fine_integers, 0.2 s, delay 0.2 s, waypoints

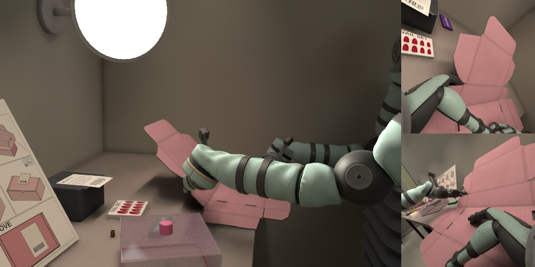R 424 -140 800, -24 90 -37, 97 23 -6, 81, tips 13 -11 103, 18 89 104, 7 86 106. L 556 -47 844, -36 -91 -19, -81 20 55, 81, tips 13 11 103, 17 -89 104, 3 -90 106. Base. Camera 424 883 1120, 16 -97 -17, -99 -17 3
42385,-13974,80007,-13013,-15723,-8084,8060,1270,-1063,10321,1809,8894,10431,690,8613,10564,55629,-4741,84385,13944,-11161,4301,8060,1279,1050,10321,1732,-8949,10350,326,-8977,10553,0,0,0

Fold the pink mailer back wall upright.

42303,-13853,79176,-13150,-15544,-7646,8060,1258,-1031,10331,1784,8896,10429,-1295,9996,10168,52663,-4862,84396,13377,-13770,5462,7208,1279,151,10421,1822,-8186,10548,326,-8371,10485,-5,-9,-5
